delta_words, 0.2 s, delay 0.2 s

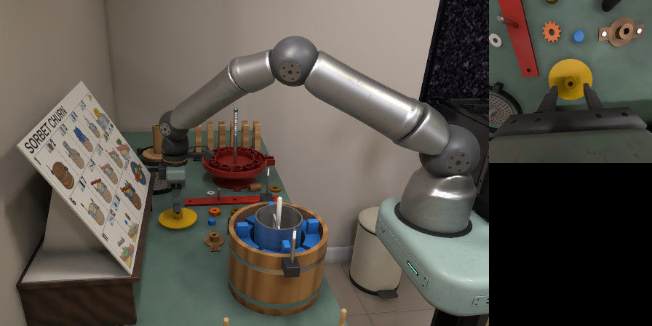R -167 573 985, 0 100 0, 14 0 -99, 50. Base. Camera 632, 1 41 91, 100 -3 0

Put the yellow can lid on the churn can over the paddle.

R down 34 tipaway 0 B500500500
